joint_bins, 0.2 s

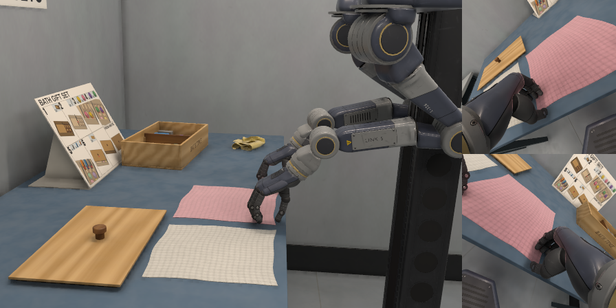R joints 11 -44 -25 119 -26 -39 17, 278 -101 16, 6 4 -100, 100 -1 6, 30, tips 15 25 124, 21 69 125, 4 70 125, -13 70 122, -27 72 109. L joints 20 -43 -23 120 -13 -41 0, 292 121 16, 4 -4 -100, -100 1 -4, 30, tips 14 -24 124, 21 -69 125, 4 -70 125, -12 -70 122, -28 -72 109. Torso joints 637. Base. Camera 301 1261 475, 8 -96 -26, -100 -8 2

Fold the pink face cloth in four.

128 128 128 128 128 128 128 81 128 127 128 128 128 128 128 128 128 128 128 128 128 128 128 128 128 128 128 128 128 128 81 128 128 127 128 128 128 128 128 128 128 128 128 128 128 128 128 128 128 128
